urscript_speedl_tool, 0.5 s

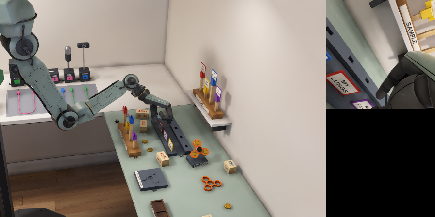R 73 1083 1712, 23 86 -46, 97 -15 19, 6, tips 20 38 149, 21 74 150, 8 52 90, -13 49 80. Base. Camera 1945, 3 50 87, 100 -6 0

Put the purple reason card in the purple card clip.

speedl(in_tool([0.000, 0.000, 0.039, 0.00, 0.00, 0.00]), a=5)
rq_move(249)
set_thumb([0.000, 0.008, 0.000])
set_index([0.000, -0.007, 0.000])
set_middle([0.000, 0.000, 0.000])
set_ring([0.000, 0.000, 0.000])
set_base([0.000, 0.000, 0.000])
